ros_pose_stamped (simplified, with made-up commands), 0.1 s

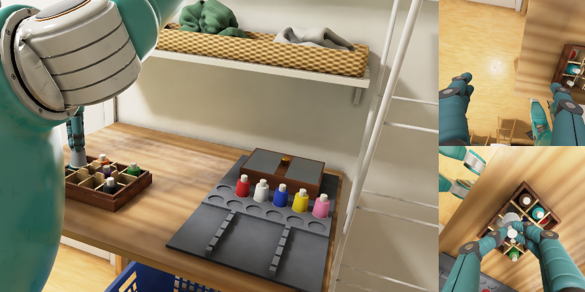R 381 42 140, 2 2 -100, 76 65 3, 7, tips 0 -15 145, 12 8 146, -12 11 147. L 441 327 209, 0 0 -100, 0 -100 0, 126, tips 0 75 145, 12 -74 147, -12 -74 147. Base. Camera -318 -494 498, 90 22 -38, 27 -96 8
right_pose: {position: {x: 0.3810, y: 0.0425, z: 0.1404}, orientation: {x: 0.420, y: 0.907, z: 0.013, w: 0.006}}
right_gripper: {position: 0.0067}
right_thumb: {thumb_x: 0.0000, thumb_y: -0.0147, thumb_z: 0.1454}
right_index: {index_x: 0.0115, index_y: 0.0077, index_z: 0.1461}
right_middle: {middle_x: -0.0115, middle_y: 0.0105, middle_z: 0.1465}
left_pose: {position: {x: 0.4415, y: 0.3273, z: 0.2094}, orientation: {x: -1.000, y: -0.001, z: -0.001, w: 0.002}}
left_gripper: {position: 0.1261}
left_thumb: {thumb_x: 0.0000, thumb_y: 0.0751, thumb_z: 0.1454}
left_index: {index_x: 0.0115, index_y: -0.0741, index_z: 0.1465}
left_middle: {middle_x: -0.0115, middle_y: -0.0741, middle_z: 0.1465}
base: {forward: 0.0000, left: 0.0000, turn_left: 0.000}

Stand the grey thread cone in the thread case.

right_pose: {position: {x: 0.3799, y: 0.0457, z: 0.1372}, orientation: {x: 0.419, y: 0.908, z: 0.014, w: 0.006}}
right_gripper: {position: 0.0000}
right_thumb: {thumb_x: 0.0000, thumb_y: -0.0054, thumb_z: 0.1416}
right_index: {index_x: 0.0115, index_y: 0.0021, index_z: 0.1436}
right_middle: {middle_x: -0.0115, middle_y: 0.0041, middle_z: 0.1438}
left_pose: {position: {x: 0.4415, y: 0.3270, z: 0.2096}, orientation: {x: -1.000, y: -0.001, z: -0.001, w: 0.002}}
base: {forward: 0.0000, left: 0.0001, turn_left: 0.000}
